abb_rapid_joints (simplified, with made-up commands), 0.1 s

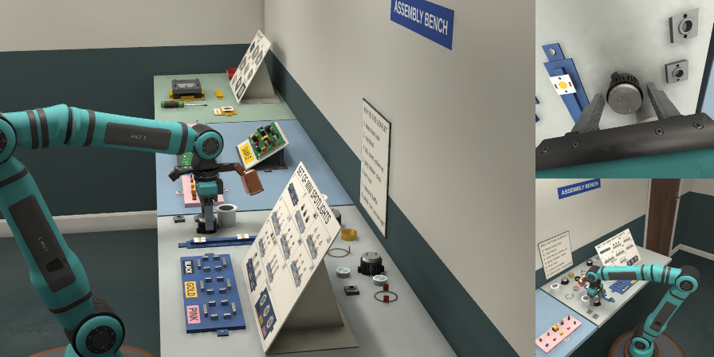R joints -15 -25 129 0 75 15, 386 86 31, 0 0 -100, 1 100 0, 68. Base. Camera 118 -1952 858, 20 92 -33, 98 -21 -1
MoveAbsJ [-14.8,-24.8,129.3,0.0,75.1,15.3], v10, fine, tool0;
g_MoveTo 67.6;
Set_base [0.0,0.0,0.0];

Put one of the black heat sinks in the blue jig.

MoveAbsJ [-14.8,-24.8,129.3,0.0,75.2,15.3], v10, fine, tool0;
g_MoveTo 42.6;
Set_base [0.1,0.2,0.0];
